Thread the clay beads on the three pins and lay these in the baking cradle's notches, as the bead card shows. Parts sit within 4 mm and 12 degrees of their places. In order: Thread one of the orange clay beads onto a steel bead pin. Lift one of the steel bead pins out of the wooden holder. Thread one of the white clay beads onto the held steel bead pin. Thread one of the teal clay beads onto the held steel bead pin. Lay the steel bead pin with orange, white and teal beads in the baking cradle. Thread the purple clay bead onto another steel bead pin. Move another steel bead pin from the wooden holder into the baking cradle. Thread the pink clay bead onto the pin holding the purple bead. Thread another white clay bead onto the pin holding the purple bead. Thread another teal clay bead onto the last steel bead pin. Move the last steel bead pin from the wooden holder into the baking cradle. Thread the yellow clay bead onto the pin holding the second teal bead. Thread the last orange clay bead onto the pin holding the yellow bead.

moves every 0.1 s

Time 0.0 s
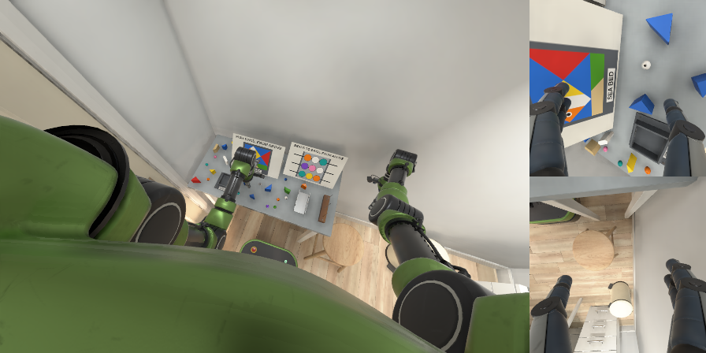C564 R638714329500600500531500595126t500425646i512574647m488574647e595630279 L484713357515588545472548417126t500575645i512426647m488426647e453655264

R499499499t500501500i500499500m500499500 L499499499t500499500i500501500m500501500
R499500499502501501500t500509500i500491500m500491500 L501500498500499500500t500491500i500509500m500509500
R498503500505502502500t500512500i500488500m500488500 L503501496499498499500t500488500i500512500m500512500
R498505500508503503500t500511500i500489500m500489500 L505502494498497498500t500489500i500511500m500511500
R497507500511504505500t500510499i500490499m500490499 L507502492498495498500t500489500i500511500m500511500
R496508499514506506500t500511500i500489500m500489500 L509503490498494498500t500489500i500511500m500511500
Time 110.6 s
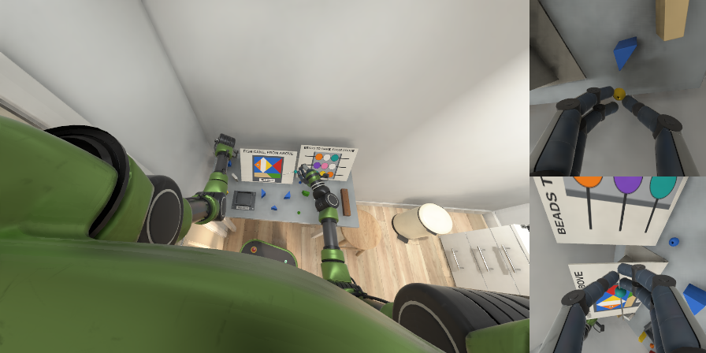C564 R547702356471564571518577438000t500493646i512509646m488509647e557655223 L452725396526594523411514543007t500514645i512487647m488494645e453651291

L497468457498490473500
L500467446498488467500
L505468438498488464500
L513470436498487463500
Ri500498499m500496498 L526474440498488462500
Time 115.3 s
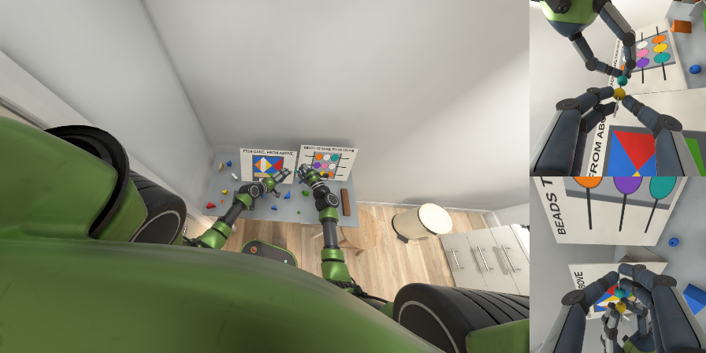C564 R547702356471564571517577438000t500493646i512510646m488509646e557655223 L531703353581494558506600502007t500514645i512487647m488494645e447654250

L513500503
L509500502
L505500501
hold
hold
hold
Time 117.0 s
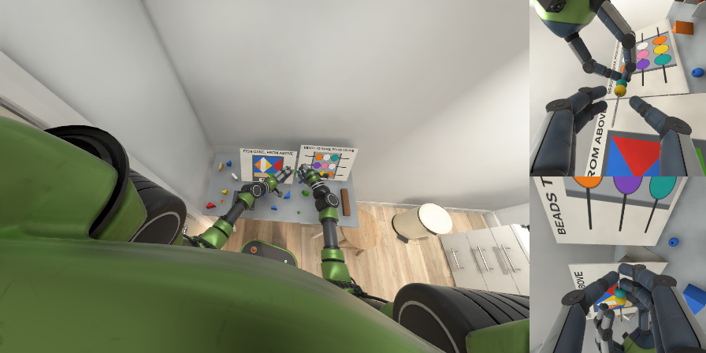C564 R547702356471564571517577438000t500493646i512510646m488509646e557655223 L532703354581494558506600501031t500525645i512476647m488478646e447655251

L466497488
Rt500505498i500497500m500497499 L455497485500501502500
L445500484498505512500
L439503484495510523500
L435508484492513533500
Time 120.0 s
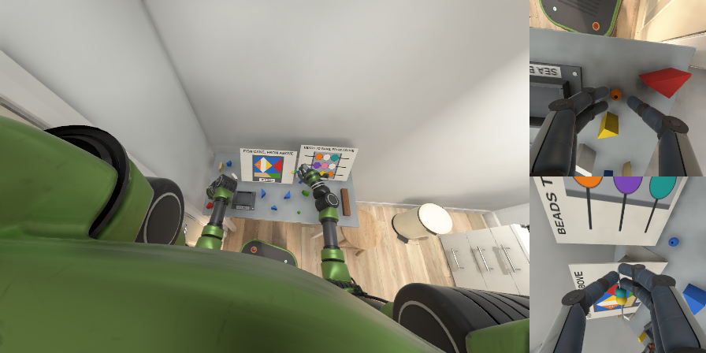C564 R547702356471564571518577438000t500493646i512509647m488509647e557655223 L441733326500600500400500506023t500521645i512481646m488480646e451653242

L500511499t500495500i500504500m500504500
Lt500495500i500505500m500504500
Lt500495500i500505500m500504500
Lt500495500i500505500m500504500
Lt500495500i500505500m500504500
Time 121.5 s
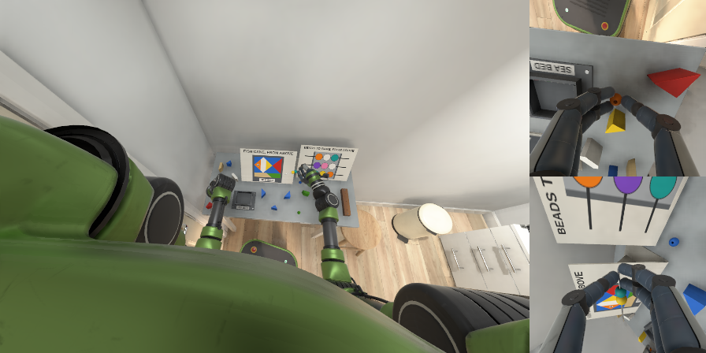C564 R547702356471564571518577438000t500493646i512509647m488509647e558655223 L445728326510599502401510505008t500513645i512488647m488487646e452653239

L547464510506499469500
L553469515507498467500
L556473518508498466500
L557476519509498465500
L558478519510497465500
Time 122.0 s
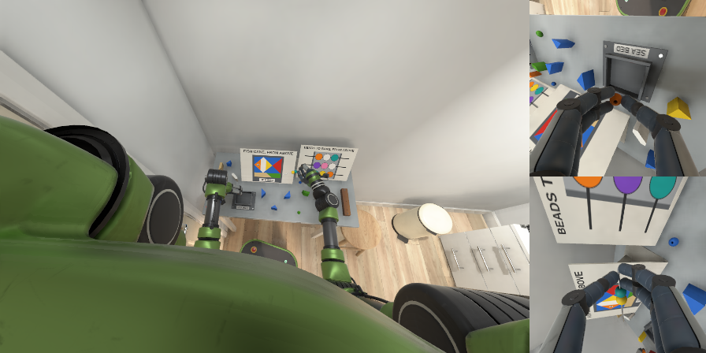C564 R547702356471564571517577438000t500493646i512509647m488509647e557655223 L467716332552585512414551507008t500513645i512488647m488487646e453652238

L558478519511497465500
L559479519511497464500
L559480519511497464500
L559481519510497463500
L559482520509497463500
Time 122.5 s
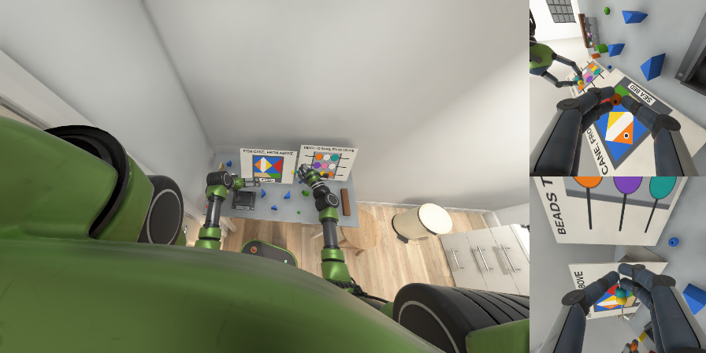C564 R547702356471564571517577438000t500493646i512509647m488509647e557655224 L492707340584548524448584514008t500513645i512488647m488487646e453652239

L558484520509497463500
L553488518508497469500
L544493514505497478500
L531497509503498487500
hold
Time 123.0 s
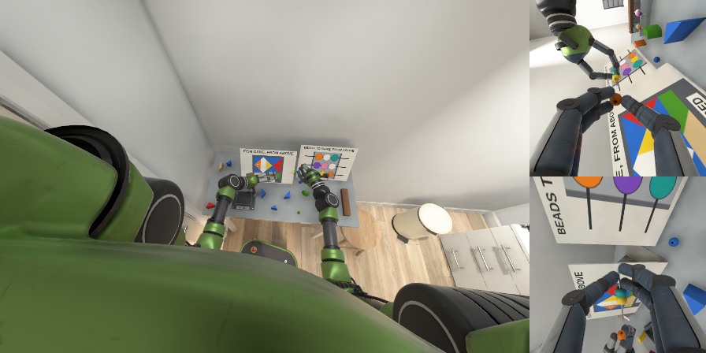C564 R547702356471564571518577438000t500493646i512509647m488509647e557655223 L512702347595512530481596522008t500513645i512488647m488487646e450654245

hold
hold
L501500499
hold
hold
hold
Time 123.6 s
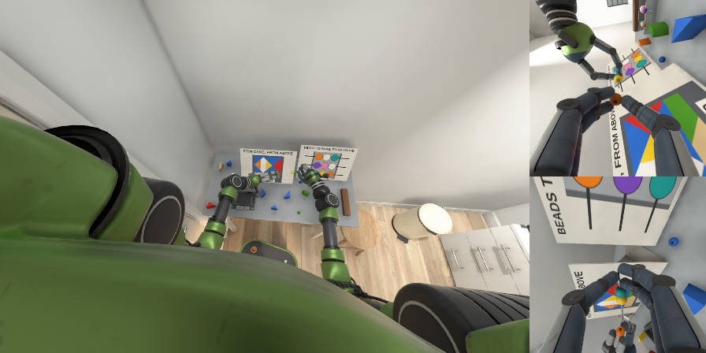C564 R547702356471564571517577438000t500493646i512509647m488509647e557655223 L515702348595508530485596522008t500513645i512488647m488487646e450654246

L503501499501500498500
L505503499501499497500
L508505499501499497500
L509505499501499497500
L509504499501500497500
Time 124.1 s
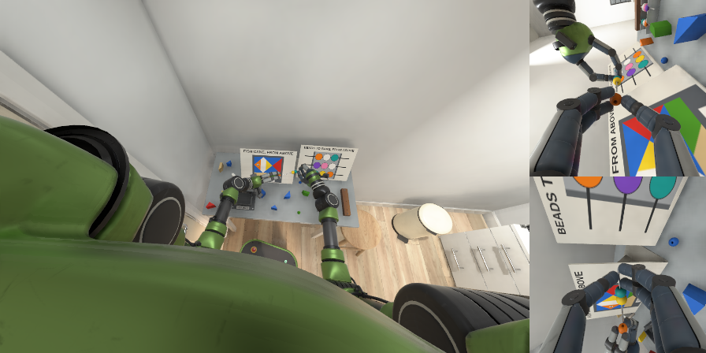C564 R547702356471564571518577438000t500493646i512509647m488509647e557655223 L517703348595504531488596524008t500513645i512488647m488487646e450654247

L508502500
L508501501
L508500501
L507500501
L506500501
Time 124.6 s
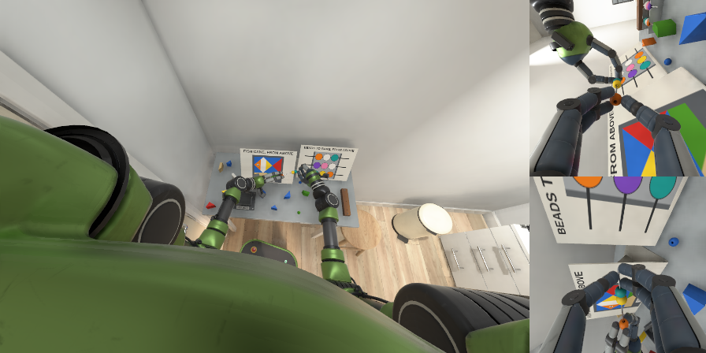C564 R547702356471564571517577438000t500493646i512509647m488509647e557655223 L520704349595503531489596524008t500513645i512488647m488487646e450654249

hold
hold
L501499499
hold
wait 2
L504500500
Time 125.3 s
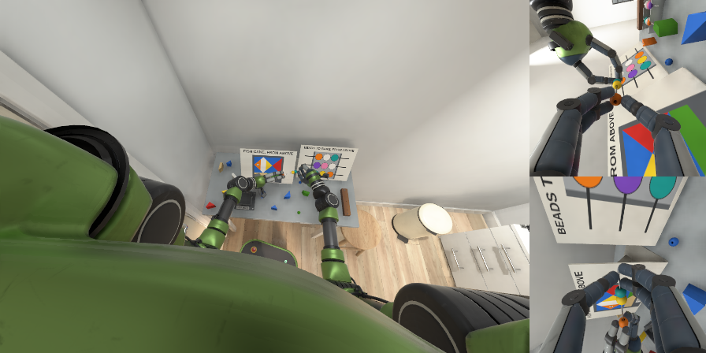C564 R547702356471564571517577438000t500493646i512509647m488509647e557655223 L521704349595503531489597524008t500513645i512488647m488487646e450654249

L508500502
L514500504
L518500505
L518499505
L516500504
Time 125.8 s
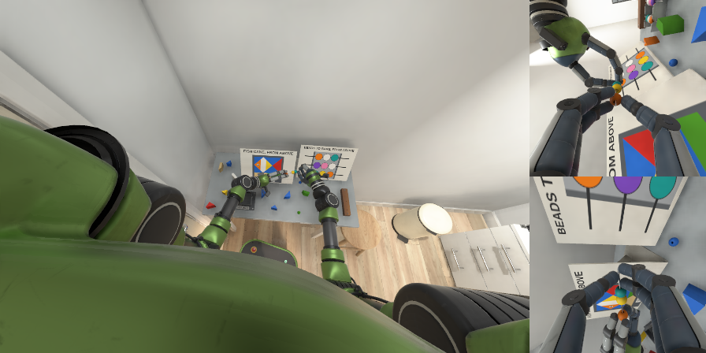C564 R547702356471564571517577438000t500493646i512509647m488509647e557655223 L527704351595503531489597524008t500513645i512488647m488487646e450655252

L513500503
L509499503
L506499501
hold
hold
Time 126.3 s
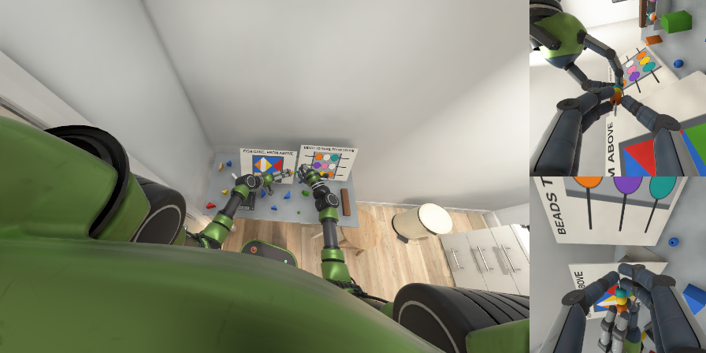C564 R547702356471564571517577438000t500493646i512509647m488509647e557655223 L530704352595503531489596524008t500513645i512488647m488487646e450655255

hold
hold
L499500499499500500500t500498499i500502499m500502499
Lt500501500i500501500m500501500
L499500499498500500500t500502500i500498500m500498500
L500499499t500503500i500497500m500497500
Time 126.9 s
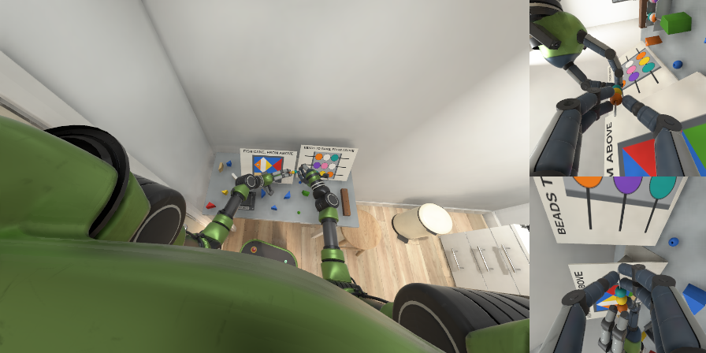C564 R547702356471564571517577438000t500493646i512509647m488509647e557655223 L530704352595503531489597522011t500515645i512486647m488486646e450655255

Lt500503500i500496500m500495500
L500499499t500507500i500492500m500492500
L497499498501500500500t500509500i500491500m500492500
L494499497502500500500m500494500
L488499495
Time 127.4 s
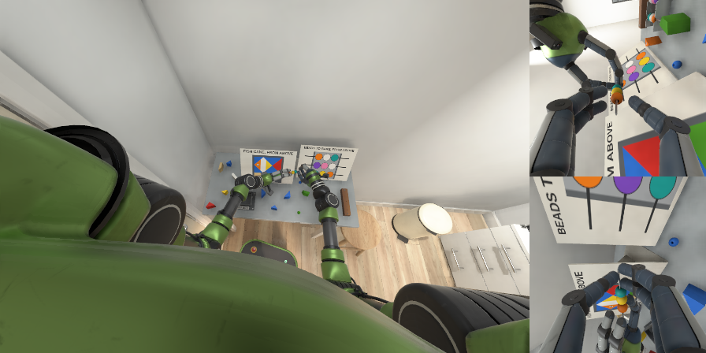C564 R547702356471564571517577438000t500493646i512509647m488509647e557655223 L530704352595503531489597523029t500524645i512478647m488478646e450655254

L481498493
L472497491501500500500
R500499499500498500500 L464493491
R502502496497492499500 L461481495
R504506493494485497500 L463469502
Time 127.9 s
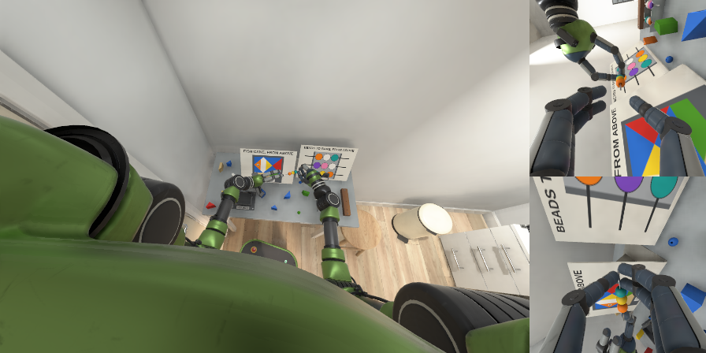C564 R548703356469565569521576438000t500493646i512509647m488509647e558655224 L517700349595503531489596524032t500525645i512476647m488477646e450654248

R506510489490478495500 L470465506
R508513486487472493500 L478470507
R509512484485469490500 L487480505
R510512482483468488500
R510510481483468486500
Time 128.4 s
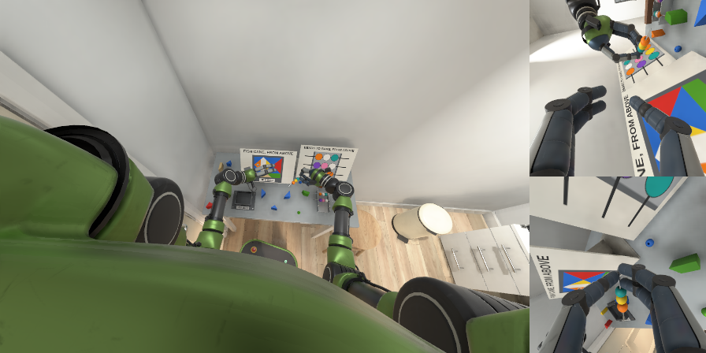C564 R550708350455579541553561441000t500493646i512509647m488509647e560655234 L510691351595503531489597524032t500525645i512476647m488477646e452654246

R510508481485468484500
R510507482486467483500
R510506483488467482500
R509506483490467481500
R508506483492468480500
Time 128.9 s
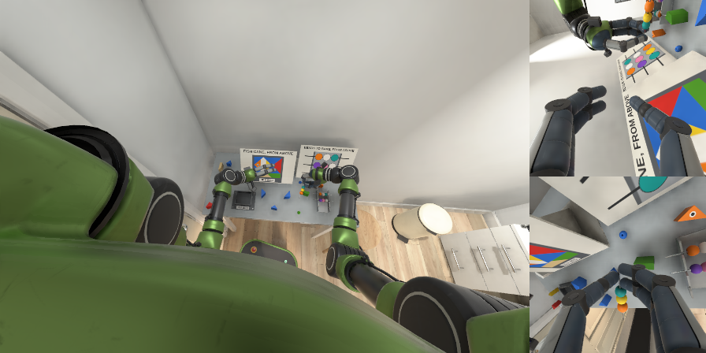C564 R554711343464593511585537461000t500493646i512509647m488509647e564653248 L510691351595503531489596524032t500525645i512476647m488477646e452654246

R508505483493468479500
R508505483495468479500
R508505483497467478500
R507506482499468479500
R507505482501468479500
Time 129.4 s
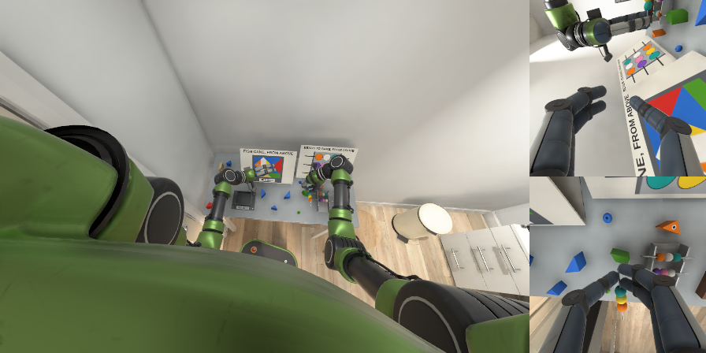C564 R558715335496600495600504507000t500493646i512509647m488509647e563651254 L510691351595503531489596524032t500525645i512476647m488477646e452654245

R508506482503468479500
R508506482505468479500
R508506482506468480500
R508506482508468481500
R509507482510468482500
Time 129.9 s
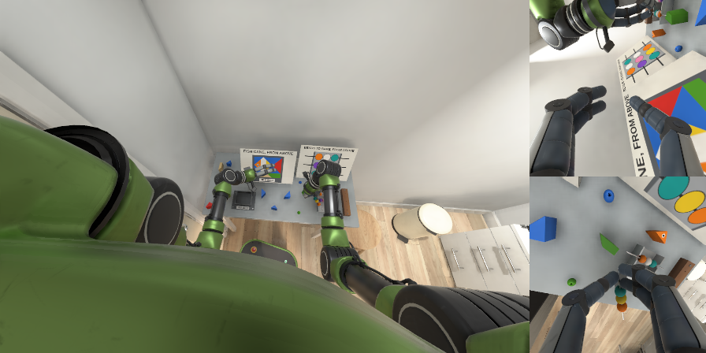C564 R563717328524597509584475549000t500493646i512509647m488509647e559653247 L510691351595503531489596524032t500525645i512476647m488477646e452654245

R509507482512468483500
R510507482513468484500
R509507481514468485500
R510507482516468486500
R509508483517468488500
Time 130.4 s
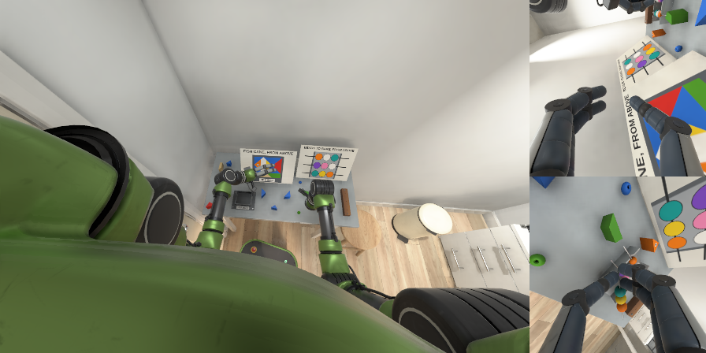C564 R567720323532585541548448571000t500493646i512509647m488509647e558655229 L510691351595503531489596524032t500525645i512476647m488477646e452654246

R509508483518468489500
R509509484519468491500 L500499499
R508509486519469493500
R506508488517474495500
R504506491514480496500
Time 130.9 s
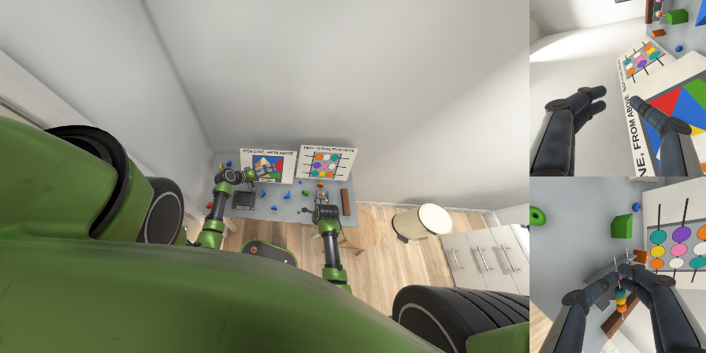C564 R570724318517569571512427568000t500493646i512509647m488509647e557653208 L510691352595503531489596524032t500525645i512476647m488477646e452654246

R502504494509487497500
hold
hold
hold
hold
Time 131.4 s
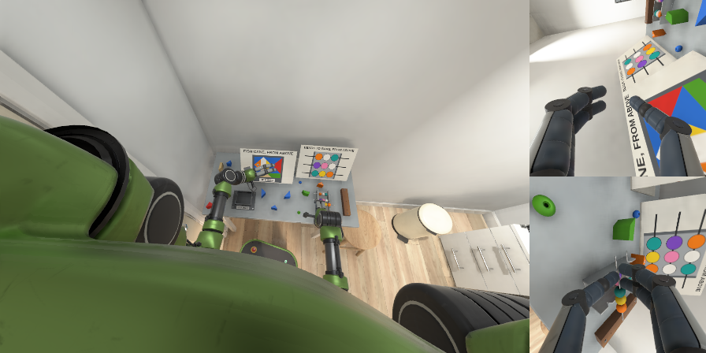C564 R570724317512564576505423564000t500493646i512509647m488509647e555652204 L510691352595503531489596524032t500525645i512476647m488477646e452654246

hold
hold
R500501499500500502500
R500502499501501504500
R501503500501501507500
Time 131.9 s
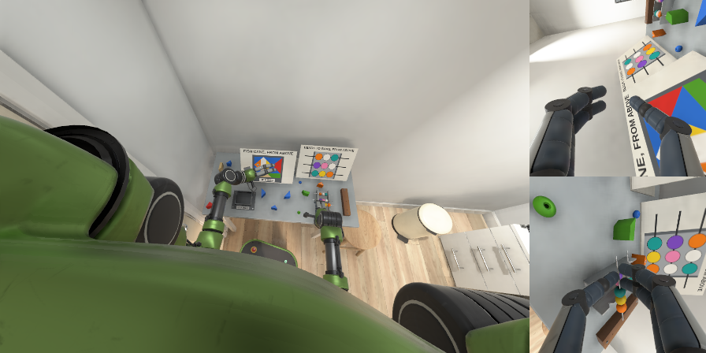C564 R570725317510564576507423564000t500493646i512509647m488509647e555652204 L510691352595503531489596524032t500525645i512476647m488477646e452654246

R501504499501501508500
R501504499501501509500
R501504499501500509500
R501504499501500508500
R501503499501500507500
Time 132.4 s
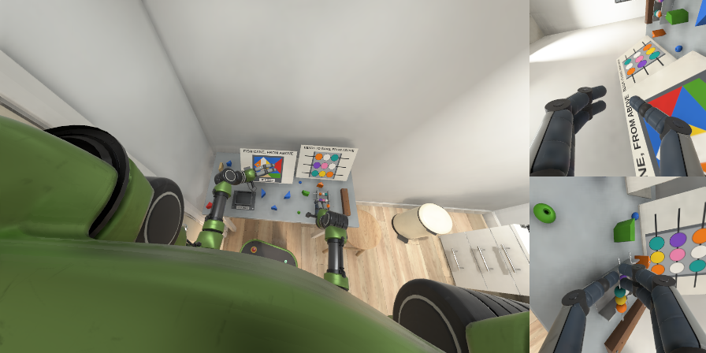C564 R571727317503564577516424563000t500493646i512509647m488509647e553653205 L510691352595503531489596524032t500525645i512476647m488477646e452654246

R501504499
R500505499
R500507499
R499507499
hold
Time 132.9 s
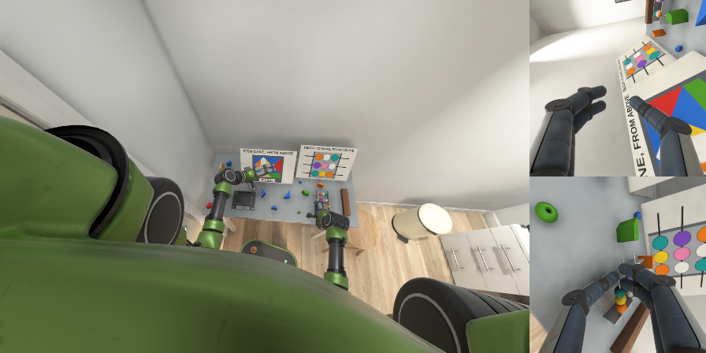C564 R571729317501564577519424563000t500493646i512509647m488509647e552653206 L510691352595503531489596524032t500525645i512476647m488477646e452654246

hold
hold
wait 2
R500500500501500500500t500502499i500498499m500498499
R500500500502500500500t500499500i500499500m500499500
Rt500498500i500501500m500502500
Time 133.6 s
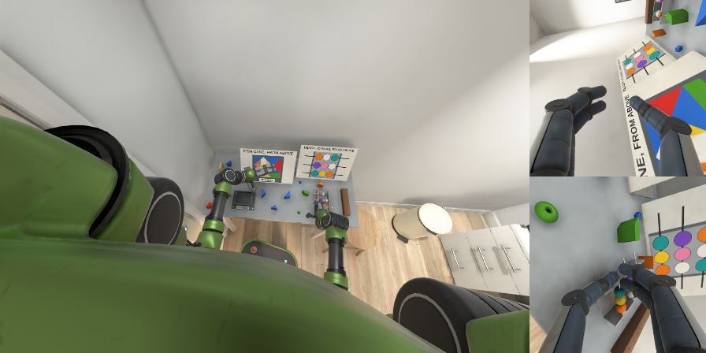C564 R571730318501564577519424562000t500493646i512510647m488509647e552653206 L510691352595503531489596524032t500525645i512476647m488477646e452654246

Rt500498500i500503500m500503500
Rt500497500i500505500m500505500
Rt500491500i500508500m500508500
Rt500489500i500508500m500508500
Ri500505500m500505500
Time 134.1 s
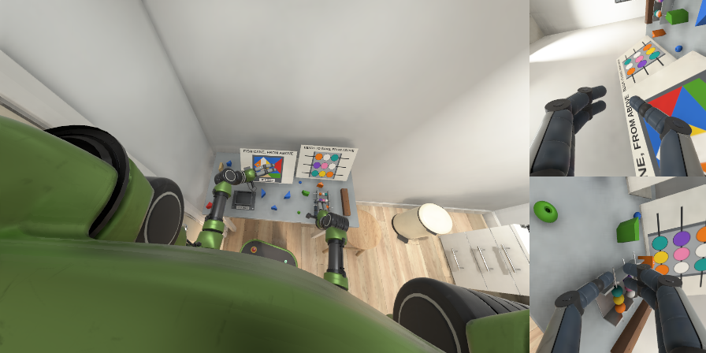C564 R571730318501563578519423561016t500484646i512517647m488517647e552653206 L510691352595503531489596524032t500525645i512476647m488477646e452654246

R500500499499500500500
R500500498
R500498496
R500495493499500500500
R499491490
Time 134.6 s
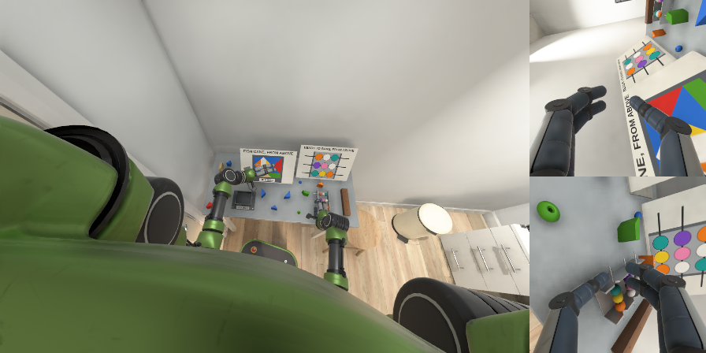C564 R571729317501563577519424562022t500480646i512519647m488519647e552653206 L510691352595503531489596524032t500525645i512476647m488477646e452654246

R500486489499500500500
R504478489495500501500
R512471489489499502500
R527475481484499502500
R542484471481499501500
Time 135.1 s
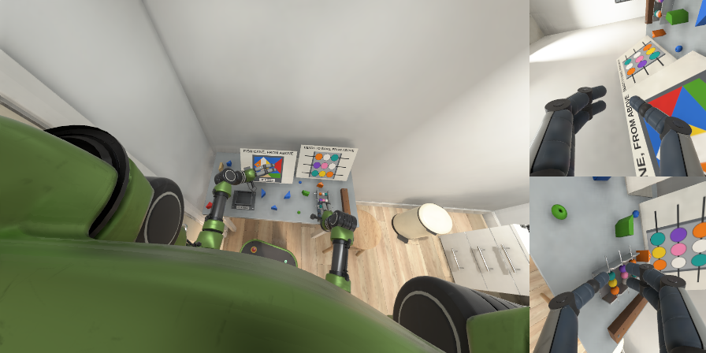C564 R574721312500571571519431569022t500480646i512519647m488519647e550652205 L510691352595503531489596524032t500525645i512476647m488477646e452654246

R551495461481500500500
R552501456482501500500
R545504460485501499500
R535504467489501499500
R522503478493501499500
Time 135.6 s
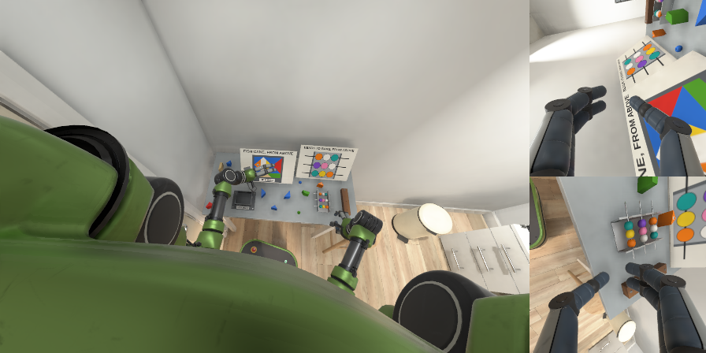C564 R593721297500585553519448583022t500480646i512519647m488519647e547653212 L510691352595503531489596524032t500525645i512476647m488477646e452654246

hold
hold
hold
R500500499
hold
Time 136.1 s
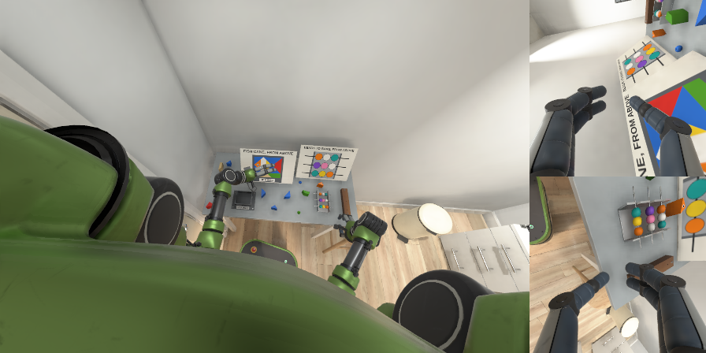C564 R596722294501586550520450585022t500480646i512519647m488519647e547653213 L510691352595503531489596524032t500525645i512476647m488477646e452654246

hold
hold
hold
hold
hold
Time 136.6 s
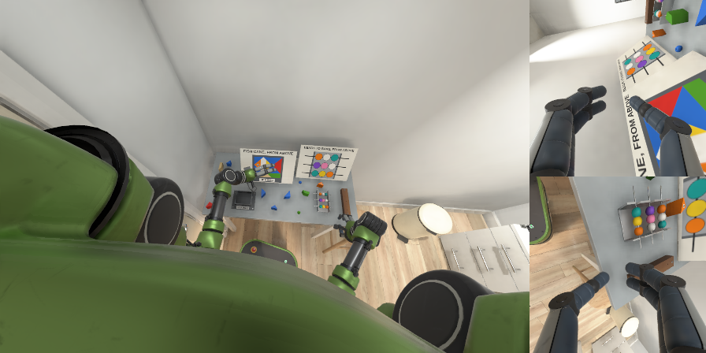C564 R596722294501586550520450585022t500480646i512519647m488519647e547653213 L510691352595503531489596524032t500525645i512476647m488477646e452654246

done
